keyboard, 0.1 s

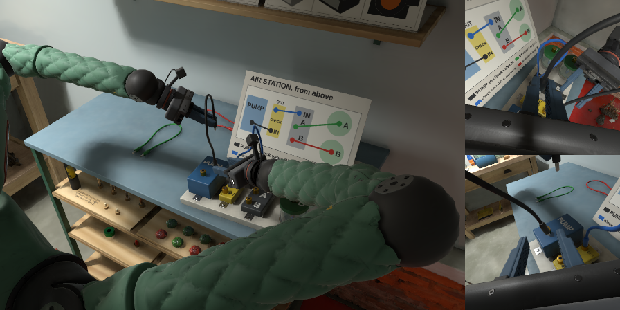R -61 763 961, -63 36 69, 74 0 67, 43. L -94 675 1053, 86 50 -12, -13 0 -99, 11. Base. Camera 941, -3 60 80, 100 5 0

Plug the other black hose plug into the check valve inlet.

R> a5 f3 w7 x3 L> x10
